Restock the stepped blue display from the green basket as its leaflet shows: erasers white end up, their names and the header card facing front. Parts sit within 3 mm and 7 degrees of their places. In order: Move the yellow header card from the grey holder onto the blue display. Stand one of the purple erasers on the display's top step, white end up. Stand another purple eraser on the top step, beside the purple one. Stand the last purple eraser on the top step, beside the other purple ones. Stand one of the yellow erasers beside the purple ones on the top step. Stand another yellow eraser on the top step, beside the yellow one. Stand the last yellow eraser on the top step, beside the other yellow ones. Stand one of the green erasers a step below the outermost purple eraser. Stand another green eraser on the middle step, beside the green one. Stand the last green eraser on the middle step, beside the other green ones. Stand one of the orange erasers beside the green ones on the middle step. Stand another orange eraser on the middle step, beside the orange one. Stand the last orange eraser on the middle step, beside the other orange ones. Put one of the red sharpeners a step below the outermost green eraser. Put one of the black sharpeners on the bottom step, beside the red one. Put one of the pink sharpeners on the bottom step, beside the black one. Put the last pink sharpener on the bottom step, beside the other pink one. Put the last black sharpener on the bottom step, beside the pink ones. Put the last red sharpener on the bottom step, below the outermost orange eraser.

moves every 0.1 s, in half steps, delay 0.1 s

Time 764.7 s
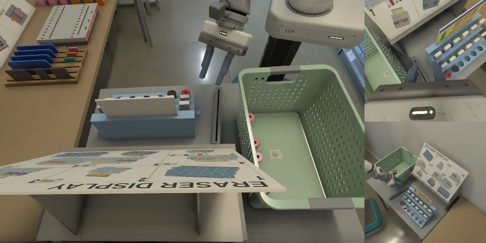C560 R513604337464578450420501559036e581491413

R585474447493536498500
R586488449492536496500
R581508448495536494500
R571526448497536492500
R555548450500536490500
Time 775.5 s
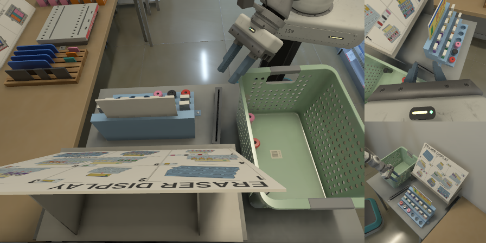C560 R522600337443575468459508591037e589490412

R563494478493536498500
R559508479496536495500
R550526480498538491500
R544540482500538490500
R534552485502536489500
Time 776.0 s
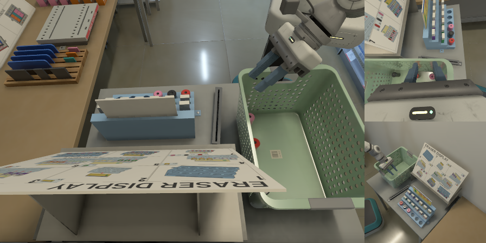C560 R536603332438577485490512599037e594492405

R525562487505536486500
R517570490504536485500
R514576492504536485500
R510582500505536486500
R506586508506534488500
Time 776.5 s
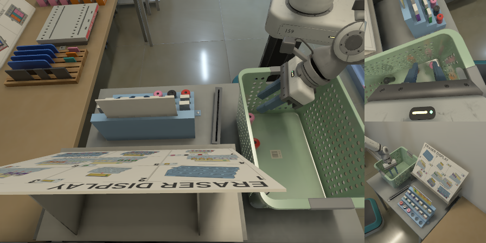C560 R542622329447585508526507596037e591502387

R505582514504530489500
R506568518503526490500
R505548516502518493500
R501530512502510496500
R499514506500504497500
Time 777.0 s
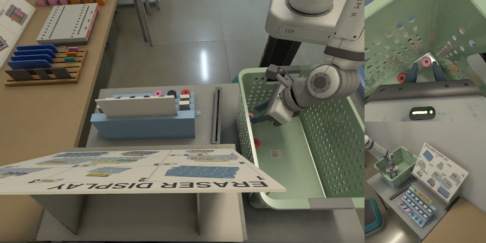C560 R543640333458588523548501588037e585514374

hold
R500500500
R500500500500500500500
R500502500
R500510503
R496520505
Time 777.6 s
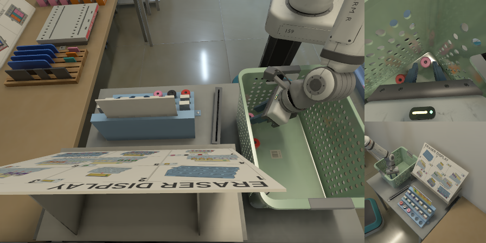C560 R543641333459588523549500587037e585515373

R494524505
R494524502
R496522501
R497520502
R497514502
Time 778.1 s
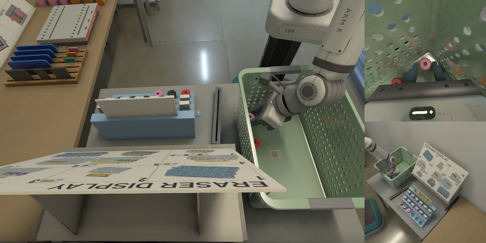C560 R542648334459588523549500587037e582519370

R498506501
R500502500
R500500500500500500463
hold
R501500502
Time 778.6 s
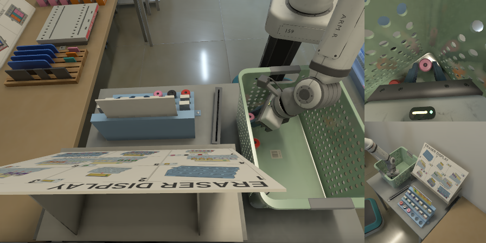C560 R541649334459588523549500587037e582520369

hold
hold
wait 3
R502476499
R505448496
R507422490498494501500
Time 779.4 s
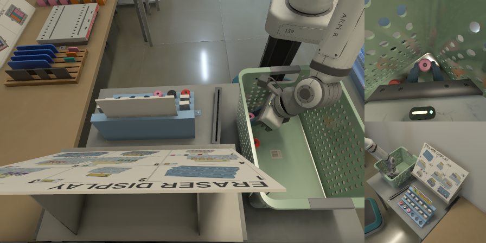C560 R542648334459588523549500587030e583519370

R507406482496486505500
R508396484497476510500
R506394491495470514500
R502398499492466513500
R499406506492466513500
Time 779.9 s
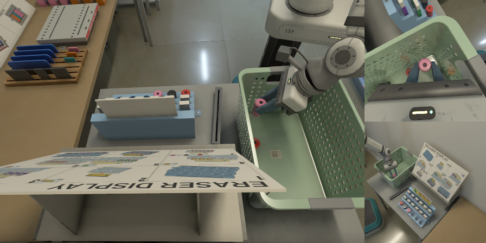C560 R544620331449585510531507595030e592500389

R496416511492464513500
R491424512494464515500
R479434515495464514500
R467444517495466514500
R451458518497464512500
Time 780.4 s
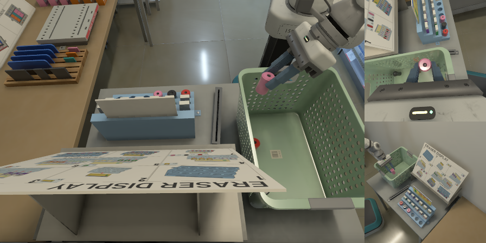C560 R541600334440579488499514599030e596491406

R438472521500462510500
R426488525503464508500
R419502525506464505500
R415516526507462502500
R413524527508462501500
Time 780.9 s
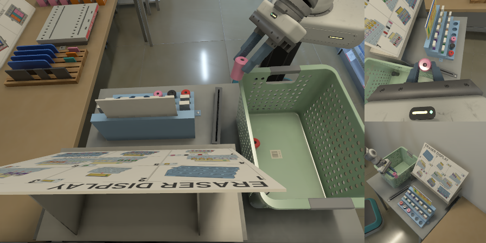C560 R524594340441574468464512593030e593487418

R414530529510464500500
R415534530510464500500
R415536530510464500500
R415538533510462500500
R417538532508462501500
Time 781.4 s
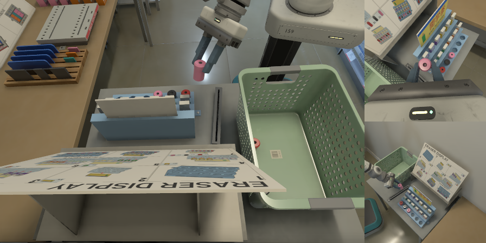C560 R498604349457578455431503573030e572493416

R418542533508464501500
R419544532507464502500
R421546531507462502500
R423548530506462501500
R425550526507464500500
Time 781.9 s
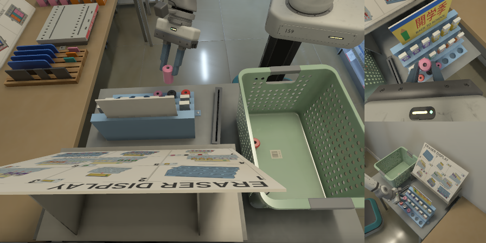C560 R478615357472581449411498546030e554502416

R430556520509464498500
R435560513509464498500
R444564504510466497500
R456560501510470497500
R470550497508478497500
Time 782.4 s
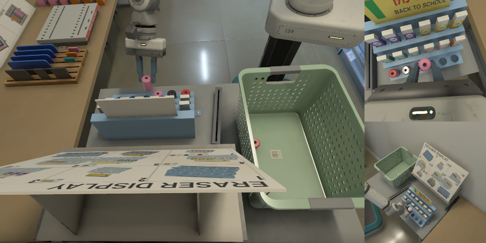C560 R460631361492586450401498513030e533522416

R482534496505486496500
R490518497502492499500
R496508498501496502500
hold
hold
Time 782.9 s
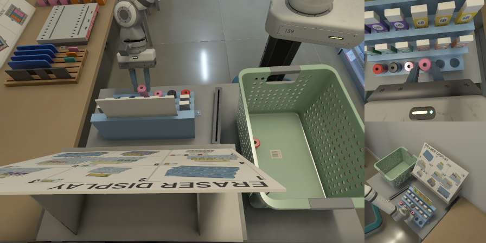C560 R455639361499588453400499500030e526533414

hold
R501508502
R501514502
R500516500
R500512500
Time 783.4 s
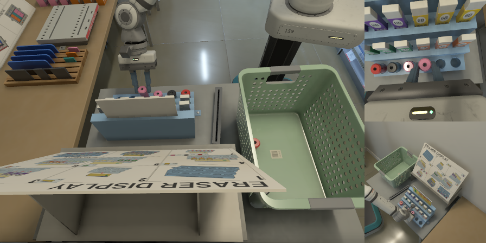C560 R455641361499588453400499500030e526533414

R500512500
R500512500
R500516500
R500520500
R501520502
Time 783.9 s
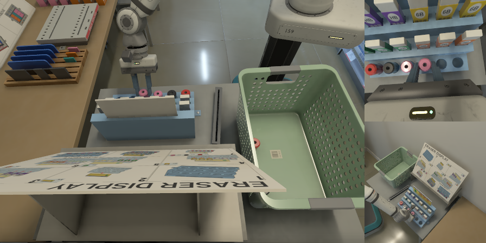C560 R455646361499588453400499500030e524536413

R501516502
R500508500
hold
hold
R500502500500500500510
hold
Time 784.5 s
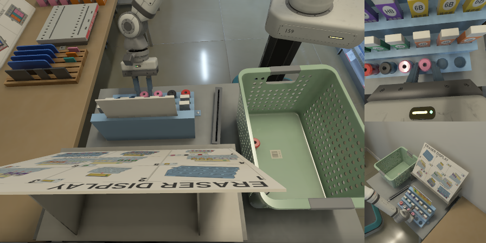C560 R455648361499588453400499500030e523538413

hold
hold
hold
hold
R499476508
R504450515
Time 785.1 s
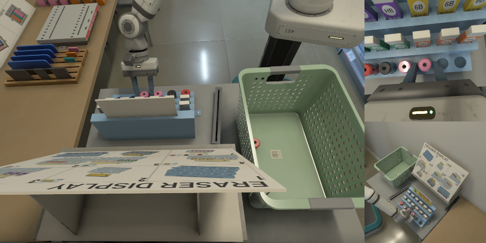C560 R455648361499588453400499500040e523538413

R520428507492502503500
R539422489486508508500
R558428467480512510500
R573436454478514511500
R578446447483516510500
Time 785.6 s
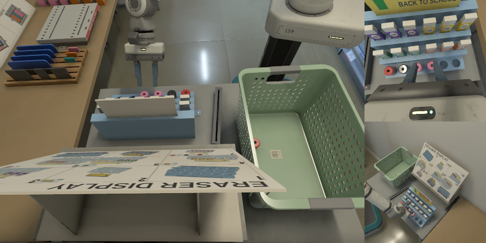C560 R463631359492583445400494506040e533522416

R578450445486518508500
R579454442489518506500
R577454443491518504497
R579454442494516502500
R580454443496516498500
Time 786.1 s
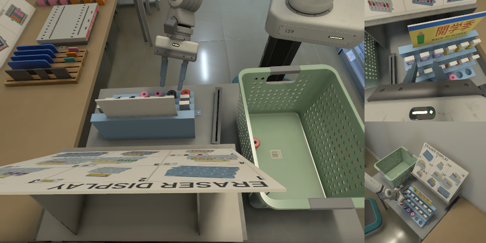C560 R486616342475574437404489525040e557503411

R579456442498516497500
R579456442498516497500
R580458443498516497500
R583462444498516497500
R584468443499516496500
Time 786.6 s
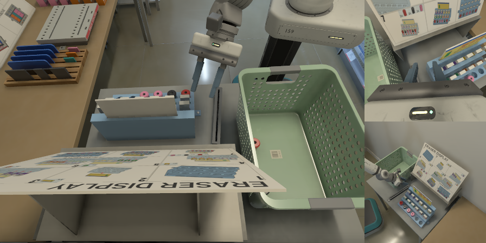C560 R506605328468573440408491538037e572496409

R586472441501516494500
R586482441501516494500
R588494440502516493500
R585512440504516492500
R581530438506516491500
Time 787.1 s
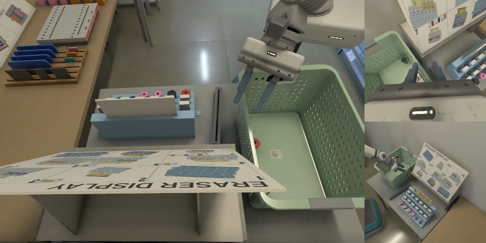C560 R532599310462576447416496554037e587494402

R565550437507518490500
R548568437509518488500
R526584441509518488500
R511590444507518490500
R502592449507518490500
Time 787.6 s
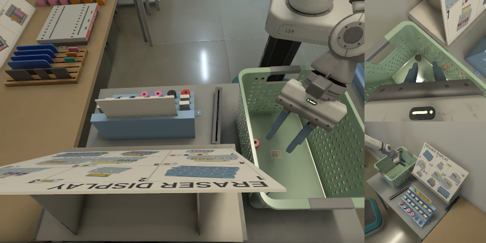C560 R545614295462582458425499566037e589503385

R497592452506518491500
R495582459505514494500
R494566465504510495500
R495546476502508496500
R496530488502506496500
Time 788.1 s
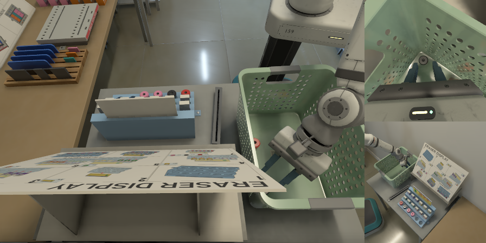C560 R544637283463588469436500577037e585523366

R498512494
R499502498
hold
hold
hold
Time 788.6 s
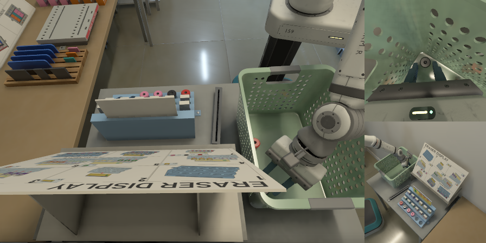C560 R544641281463588471438500578037e584526364

hold
R499510498
R496520498
R495524496
R495522496
R496522498
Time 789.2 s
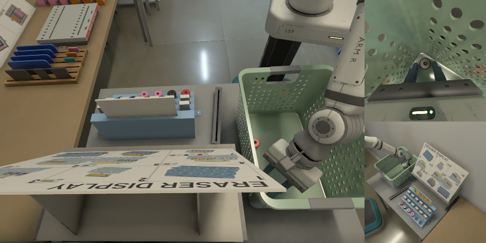C560 R543645280464588471438500578037e584529362

R496520498
R498514497
R499508498
hold
hold
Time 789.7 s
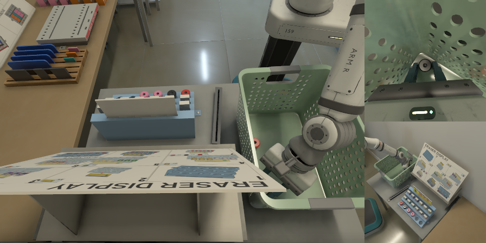C560 R542650280463588471438500578037e583532360

R500498500498500501463
hold
R500500500500500500500
hold
hold
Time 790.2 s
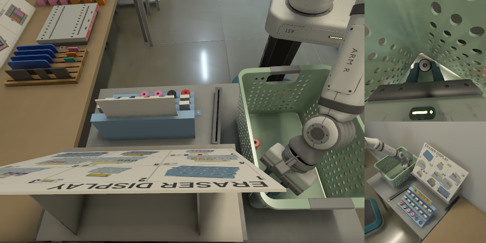C560 R542649280463588470438500578030e583532360

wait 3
R502476503
R505450506
R508422514498498501500
R511408524496494505500
R509400536493490508500
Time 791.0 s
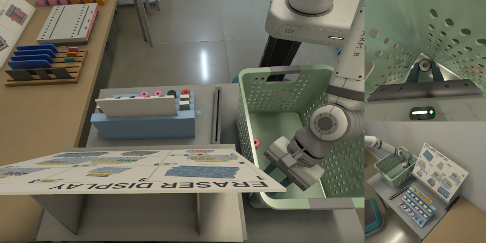C560 R543640281463588470437500578030e584525365

R508398544492488509500
R502400550492486509500
R498404554492484509500
R490406557492482509500
R481410561490482510500
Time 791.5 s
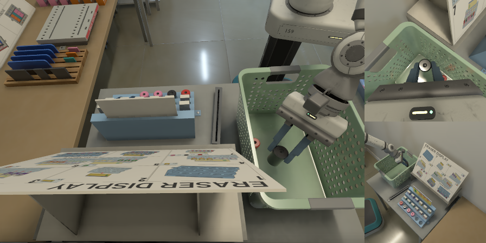C560 R544613293461582458428501569030e589504385

R464424566490482510500
R450440570491482512500
R431462568494482512500
R418484568497484510500
R410502564499486508500
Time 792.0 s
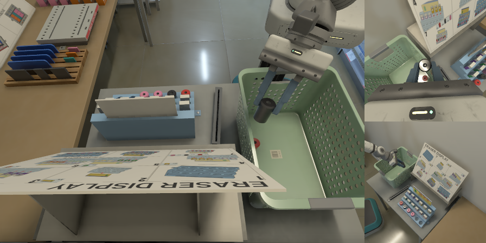C560 R533594311461574445417498556030e589492407

R408512561500486507500
R410522559500488507500
R410524559500488507500
R411528558500488507500
R411532558502488506500
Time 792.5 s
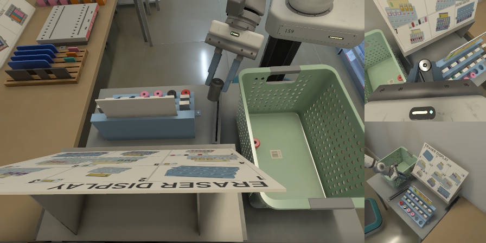C560 R509598328464571439411492544030e577493412

R413534557502486506500
R413534557502486506500
R413536557501486504500
R413538557502486503500
R413538554506486501500
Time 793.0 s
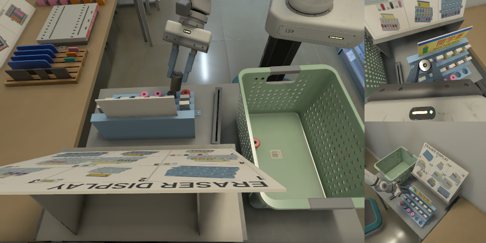C560 R485608344469570436406487531030e559500415

R412540553506486498500
R412544550509484496500
R413548544512484493500
R415558533516482491500
R419566522519482489500
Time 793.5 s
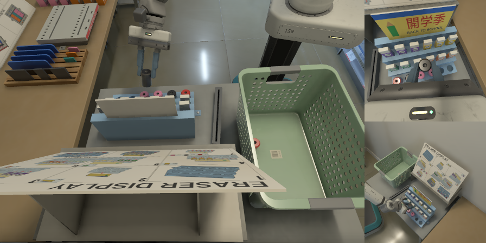C560 R461619358481576438402488516030e539515418

R433570510520486487500
R448566504519488489500
R466550498516490491500
R479536495511494494500
R490518497506498498500
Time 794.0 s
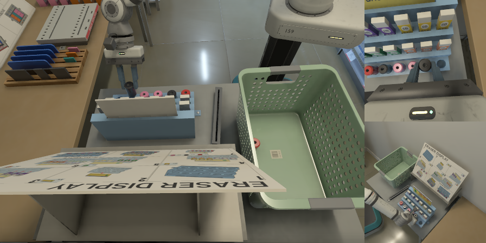C560 R445637361498587450400499501030e522539415

R497508500
R500502500502500499500
hold
hold
R500498500
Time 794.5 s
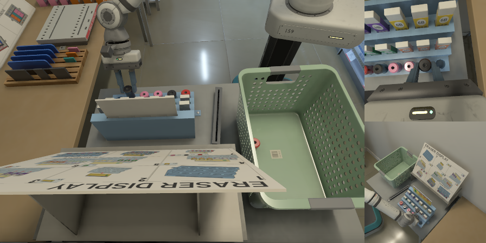C560 R443640361500588453400500500030e520543414

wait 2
R498506501
R498514501501500502500
R500516500
R500514500
R500512500
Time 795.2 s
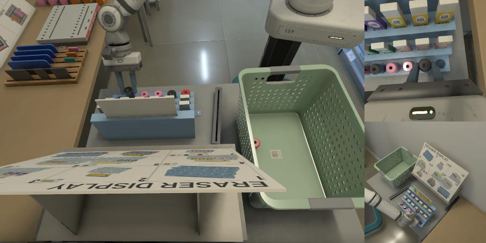C560 R443642361500589454400499500030e520544414

R500512500
R501516502
R501522502
R500522500
R500514500
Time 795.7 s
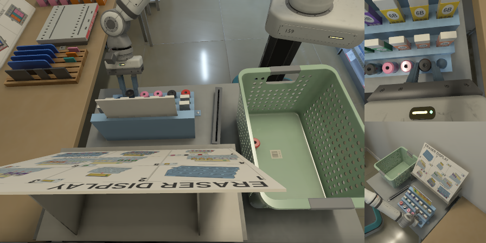C560 R443647361500589454400500500030e519547413

R500508500
hold
hold
R500502500500500500510
hold
hold
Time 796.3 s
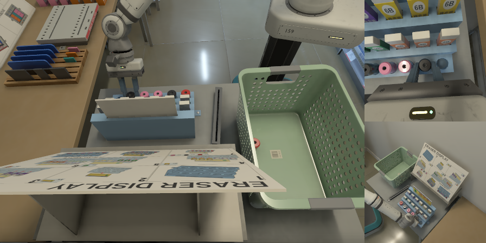C560 R443648361500588453400500500030e518548413

hold
hold
hold
R500474507
R504450515
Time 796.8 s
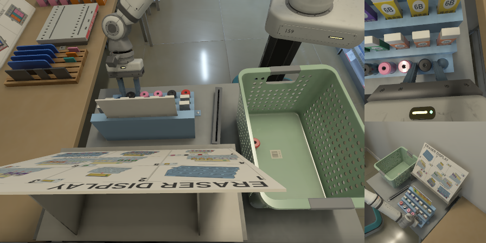C560 R443647361500589454400500500040e519547414

R518430511496506501500
R539424499491512502500
R560428480487518502500
R578438467484524502500
R586450461484528502500
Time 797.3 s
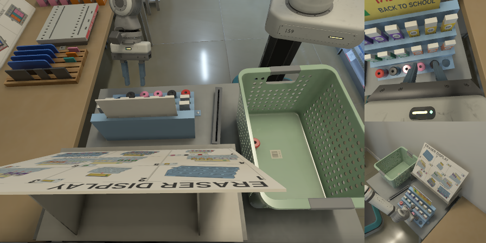C560 R455628359491584446401498514040e531524416

R587454460488528501500
R587458460493528500500
R587458460493528500497
R589460462494528499500
R589460462498530497500
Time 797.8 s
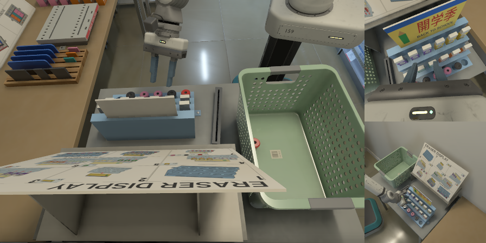C560 R477618349476579443407499538038e548508413

R589460462498530497500
R589460462498528497500
R590462463496528498500
R590462463496530498500
R593466464496530498500
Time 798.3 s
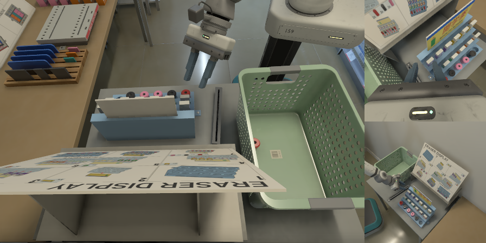C560 R504606337461578450424503564037e574494411

R594470465496528498500
R595474467496530498500
R595480467496532498500
R594496465496532495500
R588514465498532494500
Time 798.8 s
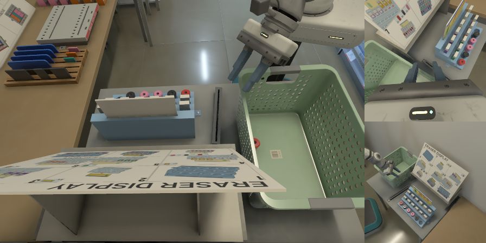C560 R527600329450577459443507582037e588490411

R571538465501534492500
R552562466505534486500
R531582467508532484500
R513594470509532486500
R506600471509530486500
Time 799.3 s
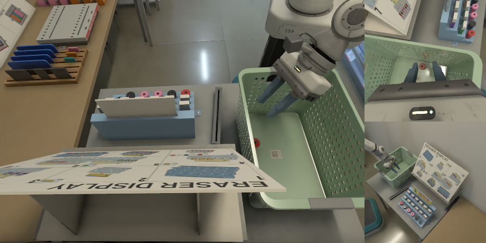C560 R542618319449584481476507597037e591500390

R503598473511528484500
R503586478509524486500
R506572481507520490500
R506550488505514494500
R504532492502508496500
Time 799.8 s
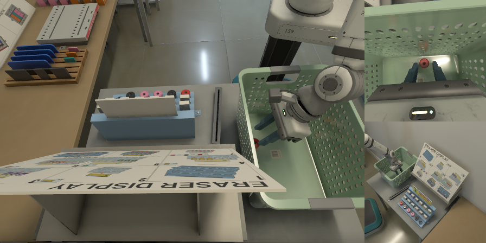C560 R543639313457590499498500600037e586516372

R502514496
hold
R501498502500500500500
hold
R500500500
R497510500
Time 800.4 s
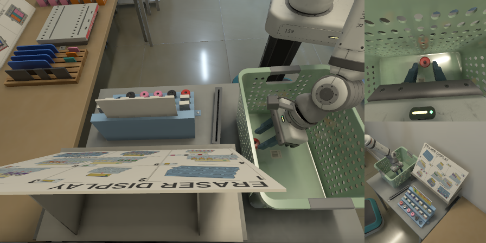C560 R544641313457590499499500600037e586517371

R494520499502500499500
R493524500
R493524500
R496522501
R496520501
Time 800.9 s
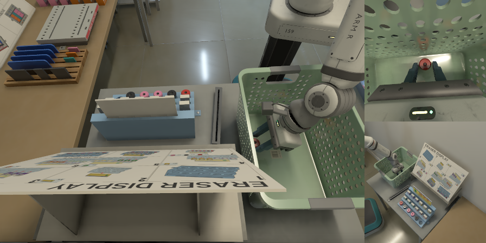C560 R542647313458591500499500600037e584521368

R497514500
R497506500
R500502500
hold
R500500500500500500463
hold
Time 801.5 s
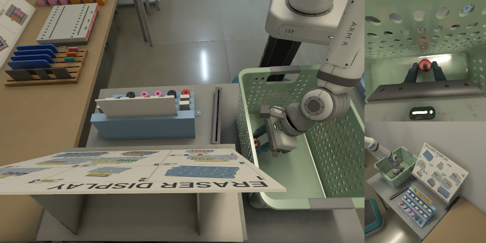C560 R542649313458591500499499600037e583523367

hold
hold
hold
hold
R503476500
R506450501
